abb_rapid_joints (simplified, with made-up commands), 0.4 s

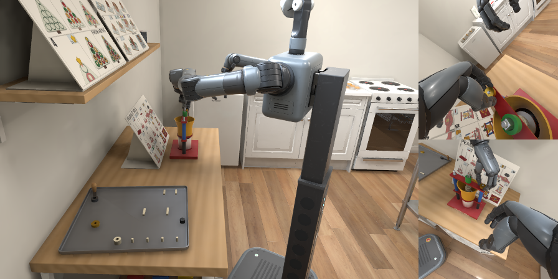R joints 24 72 -20 116 88 -73 13, 513 -256 273, -32 13 -94, 83 51 -21, 40, tips 17 18 124, 26 75 125, 6 75 124, -15 75 121. L joints 71 29 -67 76 87 -53 -18, 634 -75 227, 0 1 -100, -29 96 1, 21, tips 17 -26 124, 25 -63 125, 6 -63 124, -13 -41 60. Torso joints 841. Base. Camera -258 1271 739, 44 -81 -40, -87 -49 3
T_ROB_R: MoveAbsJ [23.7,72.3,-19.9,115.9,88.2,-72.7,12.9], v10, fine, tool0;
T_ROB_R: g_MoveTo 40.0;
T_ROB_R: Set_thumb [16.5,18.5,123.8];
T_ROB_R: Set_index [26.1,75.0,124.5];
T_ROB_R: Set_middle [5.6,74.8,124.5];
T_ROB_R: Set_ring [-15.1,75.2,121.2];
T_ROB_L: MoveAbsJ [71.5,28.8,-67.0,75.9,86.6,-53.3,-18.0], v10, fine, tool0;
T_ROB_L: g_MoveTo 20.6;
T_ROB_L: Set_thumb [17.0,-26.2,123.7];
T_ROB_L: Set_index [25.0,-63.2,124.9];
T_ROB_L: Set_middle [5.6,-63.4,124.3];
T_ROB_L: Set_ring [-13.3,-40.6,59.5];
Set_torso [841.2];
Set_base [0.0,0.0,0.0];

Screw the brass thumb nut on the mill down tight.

T_ROB_R: MoveAbsJ [23.8,72.3,-20.0,115.9,88.2,-72.8,12.9], v10, fine, tool0;
T_ROB_R: g_MoveTo 39.9;
T_ROB_R: Set_thumb [16.6,18.2,123.9];
T_ROB_R: Set_index [26.0,75.5,124.7];
T_ROB_R: Set_middle [5.6,74.5,124.2];
T_ROB_R: Set_ring [-15.5,75.5,121.2];
T_ROB_L: MoveAbsJ [77.9,12.8,-57.8,42.6,104.2,-76.9,-70.5], v400, fine, tool0;
T_ROB_L: g_MoveTo 6.1;
T_ROB_L: Set_thumb [18.2,-44.1,118.7];
T_ROB_L: Set_index [24.0,-51.2,121.9];
T_ROB_L: Set_middle [5.6,-54.2,121.4];
T_ROB_L: Set_ring [-13.4,-42.2,56.4];
